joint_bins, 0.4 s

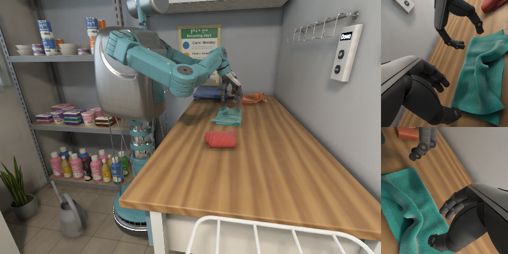R joints 71 20 -65 101 46 -91 49, 505 -35 939, -17 -4 -98, 93 32 -17, 43, tips 15 18 124, 21 76 125, 4 76 125. L joints 62 44 -55 112 62 -66 12, 509 126 953, 5 -5 -100, -69 72 -7, 43, tips 15 -18 124, 21 -76 125, 4 -76 125. Torso joints 293. Base. Camera 485 -1011 1163, -17 92 -36, 98 17 -2

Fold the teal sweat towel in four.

119 164 138 158 140 160 84 115 128 128 128 128 128 128 128 128 128 128 128 128 128 128 128 128 115 128 128 128 128 128 128 128 128 128 128 128 128 128
